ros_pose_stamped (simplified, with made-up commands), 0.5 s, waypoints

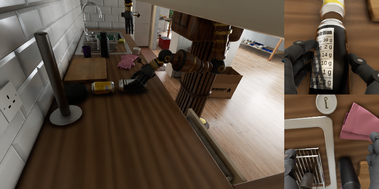R 435 -370 1114, 0 0 -100, 0 100 0, 126, tips 0 -75 145, 23 74 147, 0 74 147, -23 74 147. L 505 250 956, 75 -1 -66, -2 -100 0, 60, tips 0 37 145, 23 -34 146, 0 -40 147, -23 -37 147. Camera 641 949 1374, -23 -79 -57, -97 23 7
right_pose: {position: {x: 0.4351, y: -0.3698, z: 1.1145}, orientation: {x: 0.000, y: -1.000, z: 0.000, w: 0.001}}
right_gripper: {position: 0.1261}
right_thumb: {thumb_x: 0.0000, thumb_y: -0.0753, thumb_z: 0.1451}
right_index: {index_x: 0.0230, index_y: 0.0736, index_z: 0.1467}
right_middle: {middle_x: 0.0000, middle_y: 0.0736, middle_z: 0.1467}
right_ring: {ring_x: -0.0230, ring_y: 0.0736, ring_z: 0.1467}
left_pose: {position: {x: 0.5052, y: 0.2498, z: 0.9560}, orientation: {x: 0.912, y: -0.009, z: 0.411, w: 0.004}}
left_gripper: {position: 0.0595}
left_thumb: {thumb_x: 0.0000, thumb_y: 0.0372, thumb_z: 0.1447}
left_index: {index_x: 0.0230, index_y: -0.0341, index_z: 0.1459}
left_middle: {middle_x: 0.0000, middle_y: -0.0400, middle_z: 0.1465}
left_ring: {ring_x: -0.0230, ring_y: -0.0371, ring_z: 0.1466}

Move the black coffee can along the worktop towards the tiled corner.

right_pose: {position: {x: 0.4347, y: -0.3699, z: 1.1146}, orientation: {x: 0.000, y: -1.000, z: 0.000, w: 0.000}}
left_pose: {position: {x: 0.5038, y: 0.2553, z: 0.9823}, orientation: {x: 0.911, y: -0.009, z: 0.412, w: 0.003}}
left_gripper: {position: 0.0445}
left_thumb: {thumb_x: 0.0000, thumb_y: 0.0156, thumb_z: 0.1397}
left_index: {index_x: 0.0230, index_y: -0.0247, index_z: 0.1442}
left_middle: {middle_x: 0.0000, middle_y: -0.0251, middle_z: 0.1444}
left_ring: {ring_x: -0.0230, ring_y: -0.0234, ring_z: 0.1445}
